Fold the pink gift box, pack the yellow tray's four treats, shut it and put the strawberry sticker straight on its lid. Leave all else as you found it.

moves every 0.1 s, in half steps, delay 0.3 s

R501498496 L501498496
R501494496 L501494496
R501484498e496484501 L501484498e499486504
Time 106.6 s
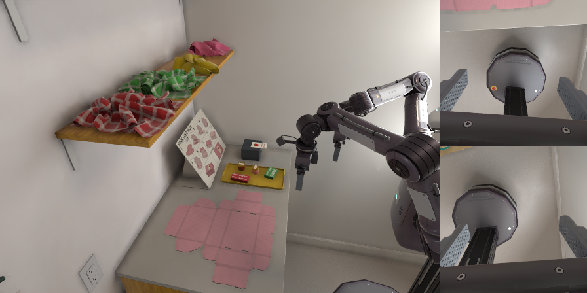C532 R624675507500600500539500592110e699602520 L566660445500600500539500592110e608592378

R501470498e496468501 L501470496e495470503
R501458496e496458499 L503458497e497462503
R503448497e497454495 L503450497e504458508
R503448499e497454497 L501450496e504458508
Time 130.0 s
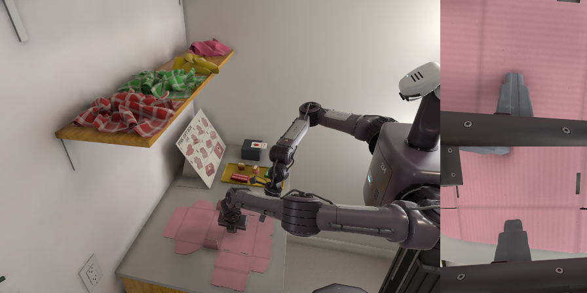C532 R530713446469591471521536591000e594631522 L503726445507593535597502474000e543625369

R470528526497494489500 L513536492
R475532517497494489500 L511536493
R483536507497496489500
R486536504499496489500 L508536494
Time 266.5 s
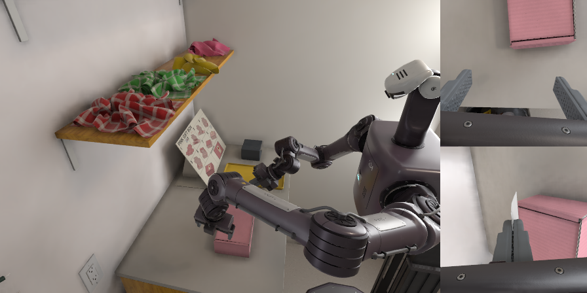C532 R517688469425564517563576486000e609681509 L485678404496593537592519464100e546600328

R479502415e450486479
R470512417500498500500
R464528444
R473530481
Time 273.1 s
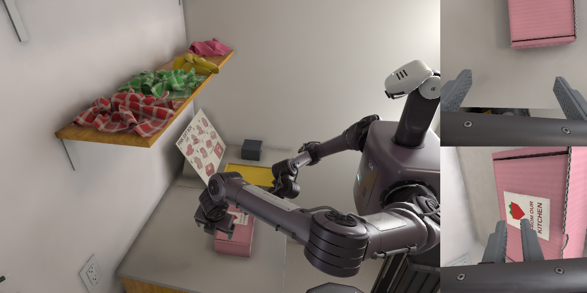C532 R513700447426565517564576486016e596675507 L486678404496593537591519464100e546600328

hold
hold
hold
R467506506500500500484
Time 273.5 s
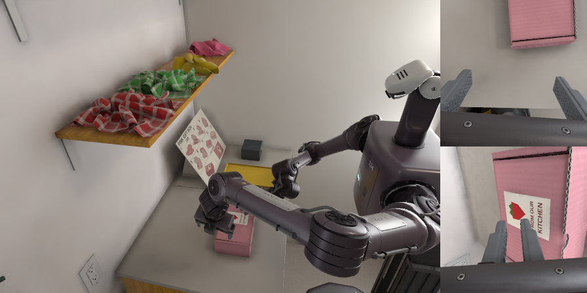C532 R512700447426565517564576486016e596674507 L486678404496593537592519464100e546600328

R431514511
R434522514
R459528510
R481526506
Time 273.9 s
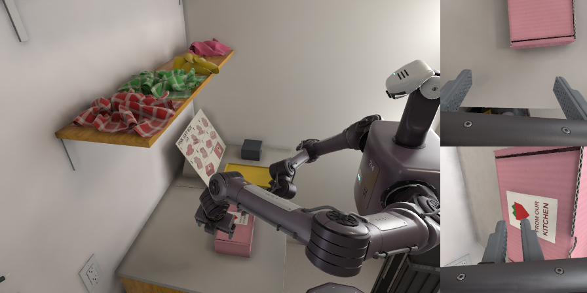C532 R507701447426565517564576486016e594671508 L486678404496593537591519464100e546600328

R497520503e496488505
R501516503e499494504
R503516503
hold
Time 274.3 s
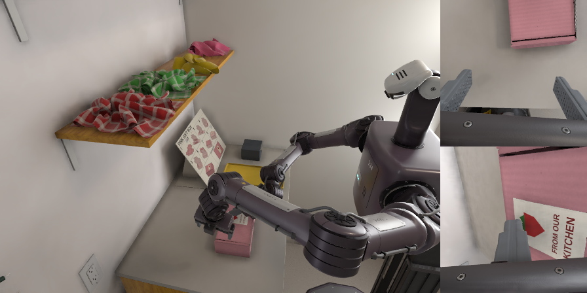C532 R498707449426565517564576486000e587661511 L486678404496593537592519464100e546600328

R501508503
R501500503
R506490502e495498496
R525484495e498500499
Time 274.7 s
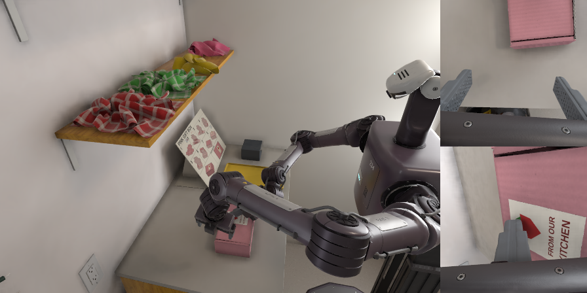C532 R498708449425564517563577486000e587660512 L486678404495593537591519464100e546600328

R544482489
R542498493
R528514497
R513518498
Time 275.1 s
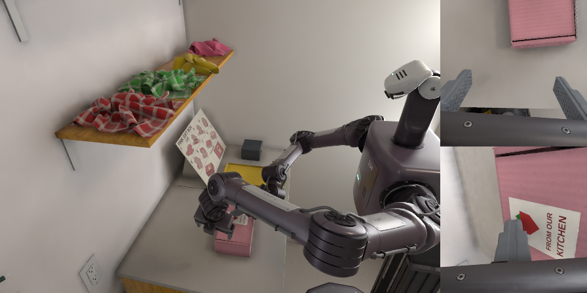C532 R502707448426565516564576486000e587660511 L485678404496593537592518464100e546600328

R502516501
hold
hold
R502498501
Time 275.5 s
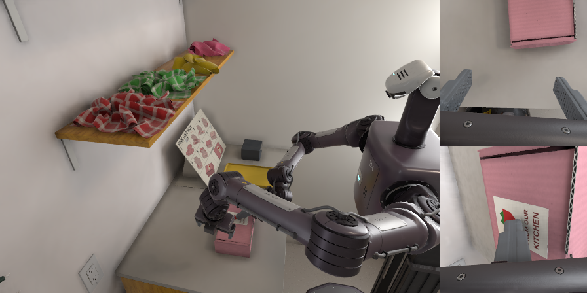C532 R507709447426565517563576486000e589662512 L486678404496593537592519464100e546600328

R504488499
R525482495
R543484491
R540498492
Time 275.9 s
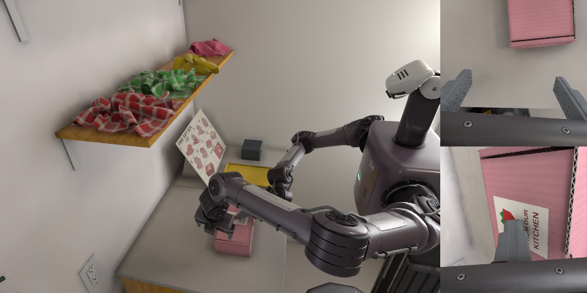C532 R507709447426565517564576486000e588661512 L486678404496593537592519464100e546600328

R527512496
R511518497
R503516499
R502508501
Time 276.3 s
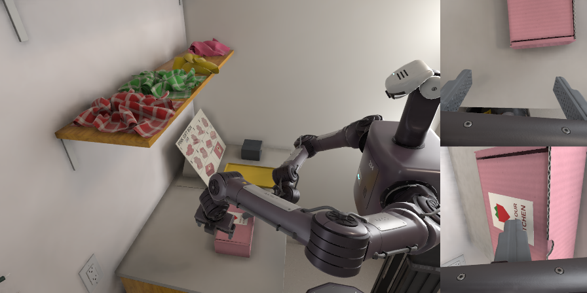C532 R514707445426565516564576486000e592666512 L486678404496593537591519464100e546600328

hold
R504498501
R504488501
R501488503
